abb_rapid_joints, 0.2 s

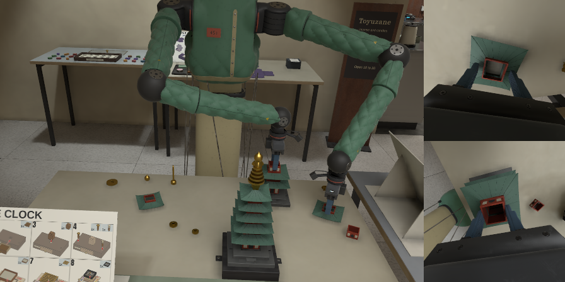R joints 71 5 -106 100 67 -76 13, 534 237 166, 0 0 -100, 100 -3 0, 45. L joints 74 60 -121 98 72 -47 -68, 633 463 32, 0 0 -100, -91 42 0, 67. Torso joints 842. Base. Camera 1816 -12 889, -90 -1 -44, -2 100 3
T_ROB_R: MoveAbsJ [71.3,4.5,-106.3,100.0,67.4,-76.3,12.8], vmax, fine, tool0;
T_ROB_R: g_MoveTo 45.3;
T_ROB_L: MoveAbsJ [74.3,60.2,-121.0,97.5,71.7,-47.4,-68.2], vmax, fine, tool0;
T_ROB_L: g_MoveTo 66.8;
Set_torso [842.3];
Set_base [0.0,0.0,0.0];

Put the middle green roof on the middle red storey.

T_ROB_R: MoveAbsJ [71.2,4.5,-106.4,99.8,67.2,-76.1,12.7], vmax, fine, tool0;
T_ROB_R: g_MoveTo 34.9;
T_ROB_L: MoveAbsJ [74.0,60.0,-121.0,97.2,71.6,-47.2,-68.2], vmax, fine, tool0;
